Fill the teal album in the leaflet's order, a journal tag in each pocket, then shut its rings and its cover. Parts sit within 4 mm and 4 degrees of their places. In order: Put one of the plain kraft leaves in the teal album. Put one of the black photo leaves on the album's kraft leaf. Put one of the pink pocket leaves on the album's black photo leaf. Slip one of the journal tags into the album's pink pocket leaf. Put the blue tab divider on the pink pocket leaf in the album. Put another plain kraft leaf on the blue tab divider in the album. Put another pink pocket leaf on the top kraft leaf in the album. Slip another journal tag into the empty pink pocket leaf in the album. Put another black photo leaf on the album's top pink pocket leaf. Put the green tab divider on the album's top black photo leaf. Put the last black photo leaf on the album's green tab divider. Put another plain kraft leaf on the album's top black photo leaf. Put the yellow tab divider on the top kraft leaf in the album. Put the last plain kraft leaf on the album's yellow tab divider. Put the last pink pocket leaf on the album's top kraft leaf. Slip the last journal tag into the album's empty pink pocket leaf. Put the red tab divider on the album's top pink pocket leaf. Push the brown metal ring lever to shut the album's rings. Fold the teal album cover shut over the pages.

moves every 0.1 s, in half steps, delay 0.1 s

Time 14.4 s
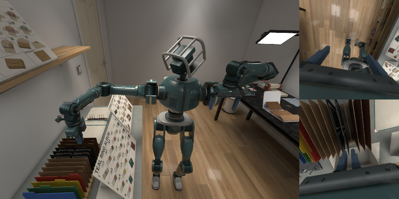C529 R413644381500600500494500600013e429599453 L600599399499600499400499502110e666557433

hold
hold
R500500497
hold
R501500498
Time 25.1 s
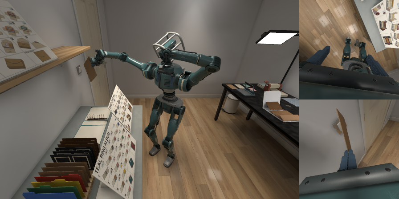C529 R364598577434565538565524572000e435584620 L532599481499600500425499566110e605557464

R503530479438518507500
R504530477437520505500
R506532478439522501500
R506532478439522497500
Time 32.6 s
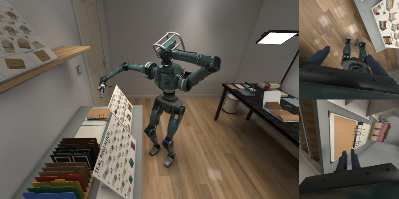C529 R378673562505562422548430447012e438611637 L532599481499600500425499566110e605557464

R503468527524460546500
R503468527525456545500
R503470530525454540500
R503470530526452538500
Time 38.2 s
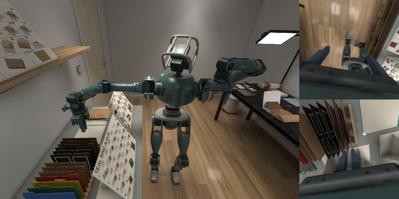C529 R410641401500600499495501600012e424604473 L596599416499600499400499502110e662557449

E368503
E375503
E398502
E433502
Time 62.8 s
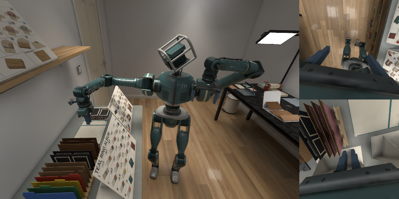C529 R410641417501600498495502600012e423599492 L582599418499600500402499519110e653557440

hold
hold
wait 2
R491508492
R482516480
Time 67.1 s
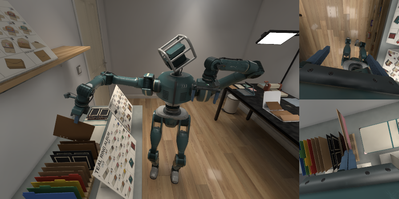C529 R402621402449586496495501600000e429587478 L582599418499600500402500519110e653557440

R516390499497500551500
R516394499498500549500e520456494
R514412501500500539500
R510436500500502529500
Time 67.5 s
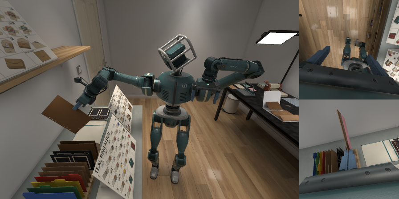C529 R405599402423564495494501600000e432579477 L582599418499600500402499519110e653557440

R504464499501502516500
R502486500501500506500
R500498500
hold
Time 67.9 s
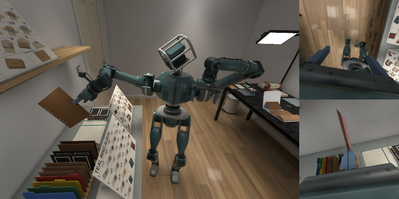C529 R406594402418558496495501600000e433577477 L582599418499600500402500519110e653557440

hold
R500500500 B497499495
B487495482
B474490464
B463487449
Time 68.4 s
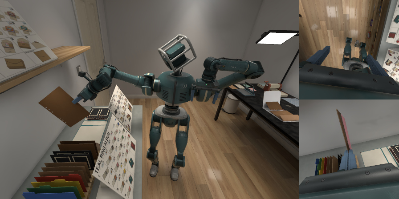C529 R402595410418558499498500600000e431577489 L579599420499600500402499522110e649557441

B458485441
B458485440
B463487447
R502498496500500502500 B473490461
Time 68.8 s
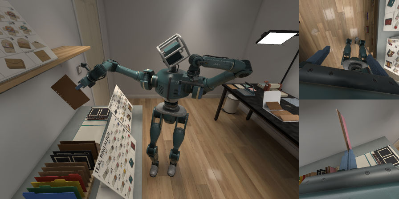C529 R386594458419558512516501599000e429577529 L561598438499600500408500539110e634557445

B486495480
B493497489
R502502492 B489492481
B478484463
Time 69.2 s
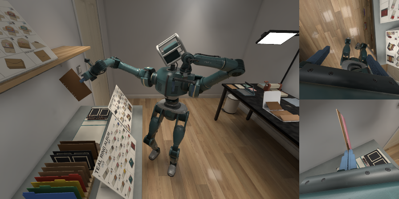C529 R383594476420557518522501598000e429577543 L556599443499600500411499545110e629557446

B468477448
B462474440
B462474440
B468478448
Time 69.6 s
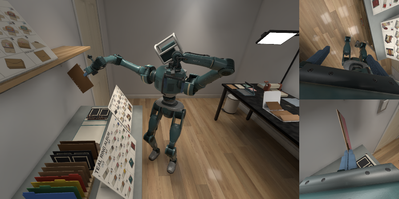C529 R374595521424558530537501593000e431577582 L540598462499600500419500558110e612557453

B477484462
B489492480
hold
hold
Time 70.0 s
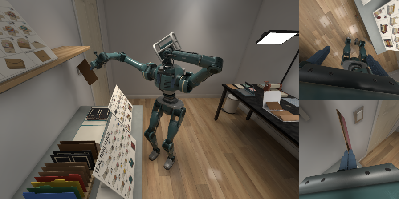C529 R372594550427558537546501589000e434577599 L532598475499600499425500566110e605557457

hold
hold
hold
hold
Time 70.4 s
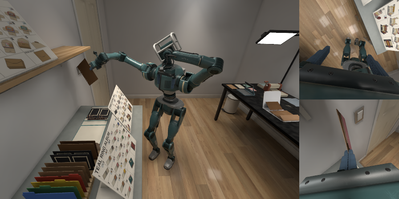C529 R372594548427557537546501589000e433577598 L533598473499600500424500565110e605557457

hold
hold
hold
E511500
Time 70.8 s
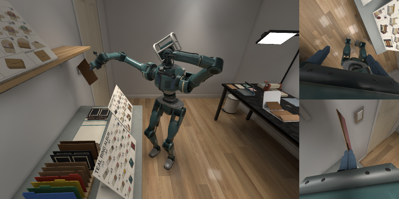C529 R372594548427557537546501589000e433577598 L533599473499600500424499565110e605557457

E537499
E571499
E602498
E622498
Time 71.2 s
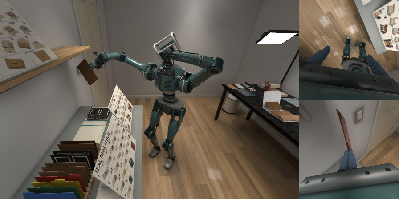C529 R372594548427557537546501589000e433577598 L533599473499600500424499566110e605557457

E626498
E613498
E584499
hold
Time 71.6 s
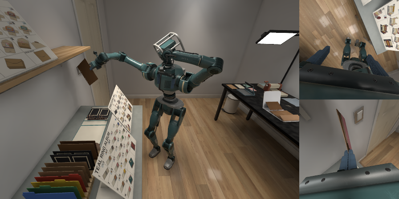C529 R372594548427557537546501589000e433577598 L533599473499600500424499565110e605557457

hold
hold
hold
hold
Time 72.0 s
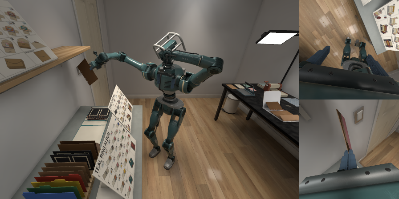C529 R372594548427557537546501589000e433577598 L533599473499600500424499566110e605557457

hold
hold
R500504500490502501500
R500508500480506503500
R500514500466510504500
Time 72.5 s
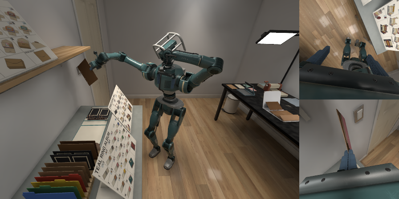C529 R372595548427559534547508588000e433578600 L533599473499600500424499566110e605557457

R501520498451512505500
R501522498443514505500
R501522498441518504500
R501522498441520500500
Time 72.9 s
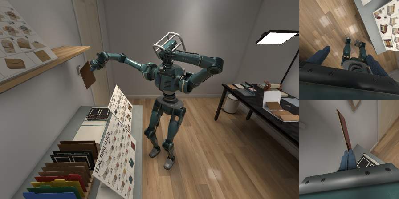C529 R372600547428567516555542572000e433584608 L533599473499600500424499566110e605557457

R501524498440520497500
R501522498439520494500
R501522498440522493500
R503522499440522488500
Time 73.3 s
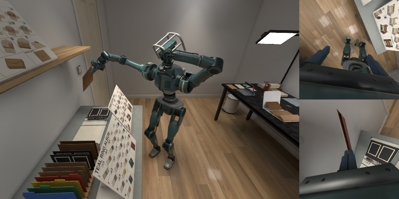C529 R373605547432573495566565537000e433591616 L533599473499600500424499566110e605557457

R504522497442522485500
R504520497443522483500
R504520497445524479500
R503522499447524476500
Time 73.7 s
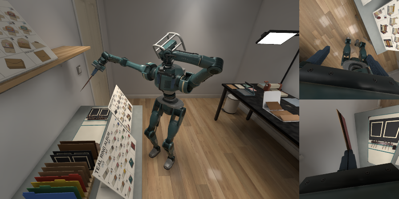C529 R373609546439575474578562497000e435598624 L533599473499600500424499565110e605557457

R504524497446522473500
R503532499447522471500
R503542499449522468500
R505556498453522465500
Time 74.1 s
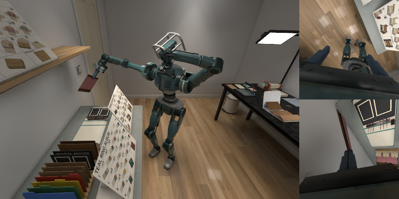C529 R374616546450573454586536463000e439605631 L533599473499600500424499566110e605557457

R505566498455522462500
R505570498456520460500
R504572500457520458500
R506572501459520455500
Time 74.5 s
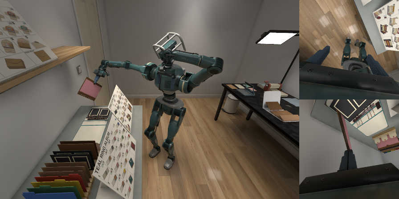C529 R375631546463568436583494445000e443610637 L533599473499600500424499565110e605557457

R506570501460518453500
R506570501463516450500
R506570501466514450500
R506570501468512446500
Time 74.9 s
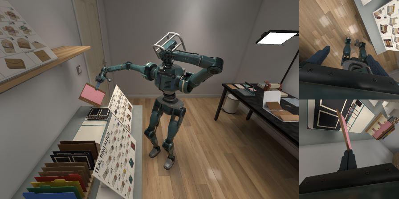C529 R376646546478559422565449443000e445612639 L533599473499600500424499566110e605557457

R508570502469512444500
R508566502472512444500
R506566501474510443500
R504562500478508445500
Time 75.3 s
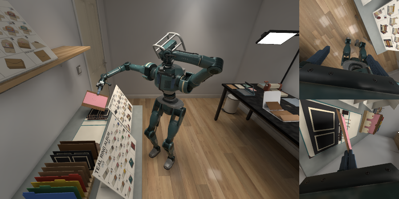C529 R378662546494547412532417453000e441611633 L533599473499600500424499566110e605557457

R504556502479506450500
R504542502484504462500
R502526501489502474500
R500512500496502486500
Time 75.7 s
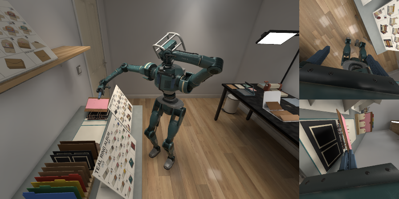C529 R378672547504537407504407463000e435613625 L533599473499600500424499566110e605557457

hold
R500500500500500500500
hold
hold
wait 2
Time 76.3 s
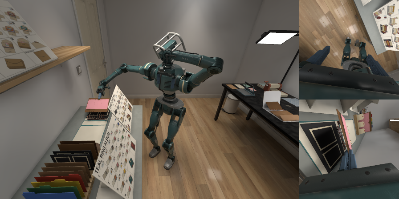C529 R378672547505537407502407463000e435614624 L533599473499600500424499565110e605557457

hold
R501500498
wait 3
R501504498
R502508496
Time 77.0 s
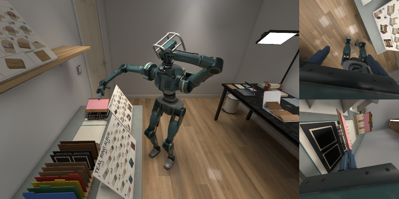C529 R378672546505537407502407463000e435614624 L533599473499600500424499566110e605557457

R501514494
R499518493
R499518493
R500518496
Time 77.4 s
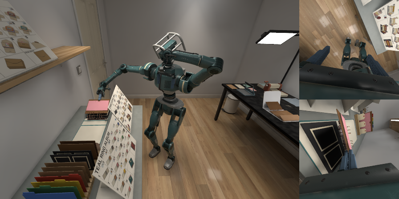C529 R378676545505537407502407463000e434615622 L533599473499600500424499566110e605557457

R502518496500502500500
R502520496
R501524498
R498526499
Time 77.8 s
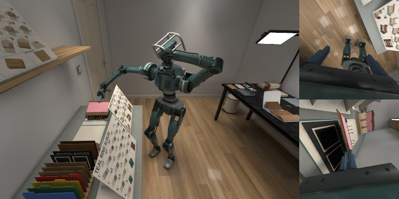C529 R379681544504537407502407463000e433617620 L533599473499600500424499566110e605557457

R500526500
R500526500
R499520502
R500514500
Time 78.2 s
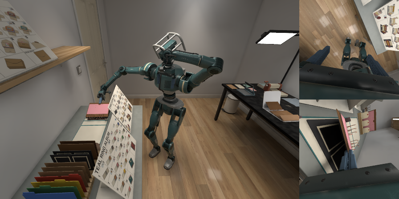C529 R379686544504537407502407463000e432620617 L533599473499600500424499566110e605557457

hold
hold
hold
R500500500500500500512
hold
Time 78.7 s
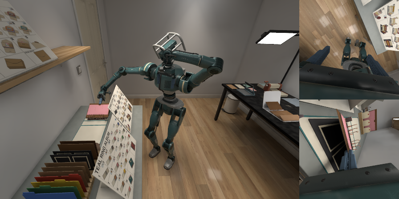C529 R379687544504537407502407463000e432620616 L533599473499600500424499565110e605557457

hold
hold
R499504502
R501512503504500500500
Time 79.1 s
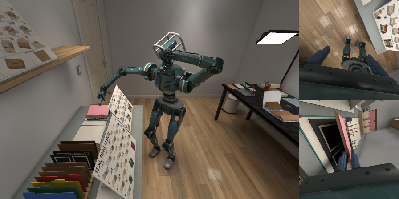C529 R379687544504537407502407463012e432620616 L533599473499600500424499566110e605557457

R500522504508500502500
R500532509511500501500
R499536518512500500500
R498528529509500500500
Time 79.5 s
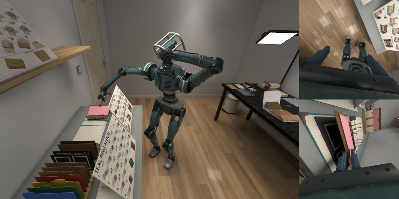C529 R378692546504542410502409458012e431621615 L533599473499600500424499565110e605557457

R499512536506500501500
R499490540
R500466534
R499444522501500498500
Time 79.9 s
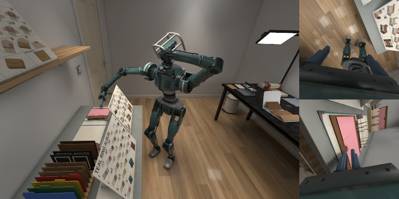C529 R378693554504546411503411454012e433619619 L533599473499600500424499566110e605557457

R502428505502502496500
R506418489502504492500
R512416470505508487500
R516418454508512481500
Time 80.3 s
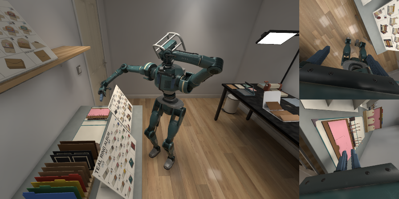C529 R379677554503547412498412453012e438613629 L533599473499600500424499565110e605557457

R521426441509514475500
R525436434511518472500
R527454426512522470500
R529476422511524467500
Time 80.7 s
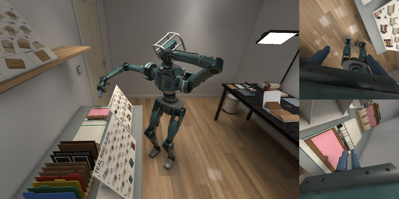C529 R384662540502553415476418448012e439611631 L533599473499600500424500565110e605557457

R527490430509520471500
R519498449507516479500
R511500472505510487500
R506500489503504495500
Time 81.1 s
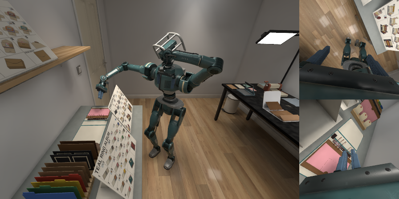C529 R389660527501558419455427448012e436609627 L533599473499600500424500566110e605557457

hold
hold
B501501500
B504504503
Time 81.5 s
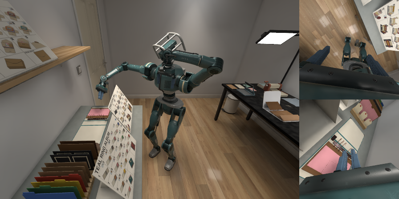C529 R389660527501559419454428448012e436609627 L533599473499600500424499566110e605557457

B511509507
B519516511
B527523515
B533528519
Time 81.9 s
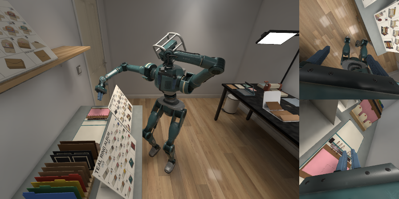C529 R390660516503558419455428447012e434609614 L534598466499600500423500564110e608557448

B537532522
B539535524
B540536524
B539535524
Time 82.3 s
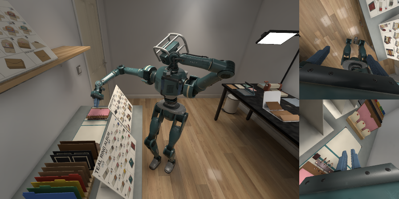C529 R393660483508559419459428444012e431609583 L541599443499600500419500558110e616557430

B537532522
B533528520
R499500502 B528524517
B521518513
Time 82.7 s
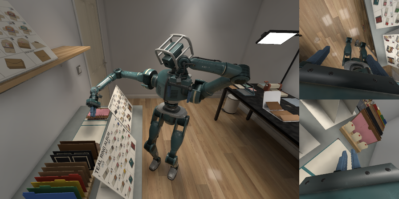C529 R398660452513559420462428441012e430609556 L549599421499600500415499553110e624557415

B514512508
B506505504
hold
hold
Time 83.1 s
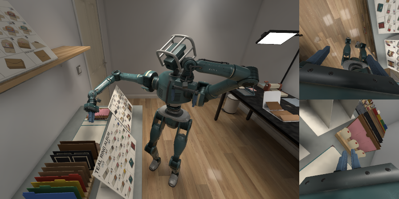C529 R401660441515559421464428440012e429609549 L552599414499600500414499551110e626557411

hold
hold
hold
hold
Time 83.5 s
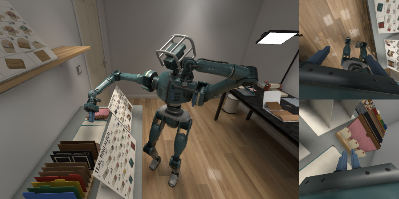C529 R401660442515559420464428440012e429609549 L551599415499600500414499551110e626557411

hold
E493500
E471501
E440503
E416504
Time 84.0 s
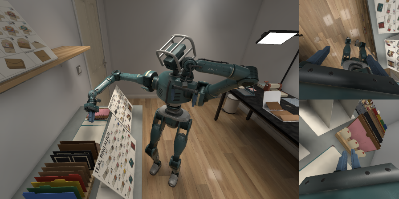C529 R401660442515559420464428440012e429609549 L552599415499600500414499551110e626557411

E410505
E427504
hold
hold
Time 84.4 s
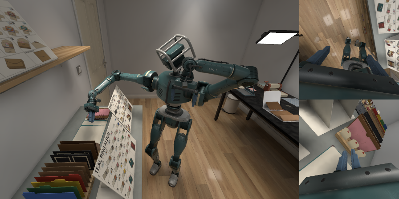C529 R401660442515559420464428440012e429609549 L551599415499600500414499551110e626557411

hold
hold
hold
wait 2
R503502495503506495540
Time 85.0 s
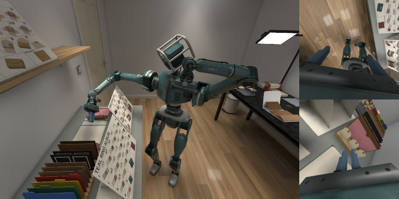C529 R401660442515559420464428440012e429609549 L551599415499600500414499551110e626557411

R507504487507512487540
R514508474513522478540
R520510466519532470540
R523510460522538466500
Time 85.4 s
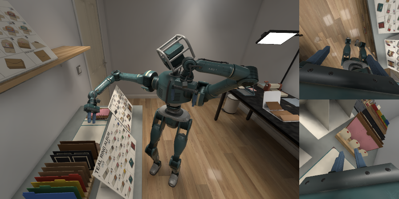C529 R403661438513563423448438441039e428608545 L551599415499600500414500551110e626557411

R524512458523542464500
R526512457523544464500
R526512459523546464500
R524512458520548466500e492484445
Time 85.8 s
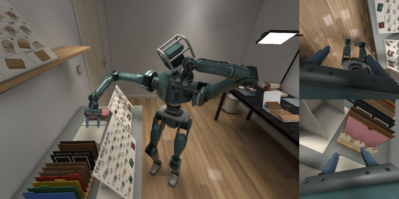C529 R408663429508572431419465454065e426603535 L551599415499600500414500551110e626557411

R524512456520550468500e494488443
R523512460519548470500
R521510464516544473500
R516508473513534480500
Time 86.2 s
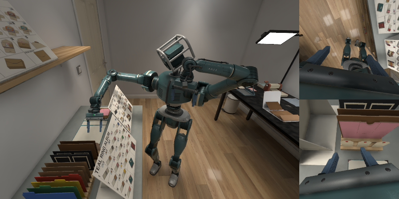C529 R414666420503580440402491482065e425599522 L551599415499600500414500551110e626558411

R512504484507522487500
R506502493504510493500
hold
hold
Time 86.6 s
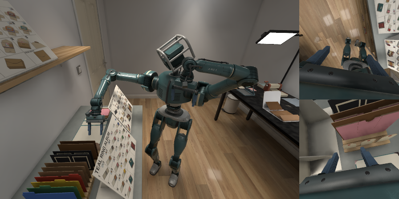C529 R416667417503583444400500496065e426598519 L552599415499600500414500551110e626557411

hold
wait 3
R500500502
hold
hold
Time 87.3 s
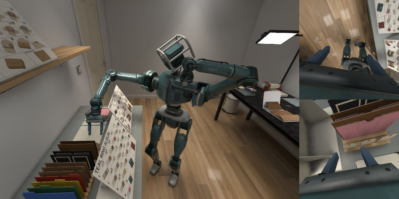C529 R416667417503583444400500496065e426598519 L551599415499600500414499551110e626558411

hold
R498506498
R499512494
R500520490
R499528485
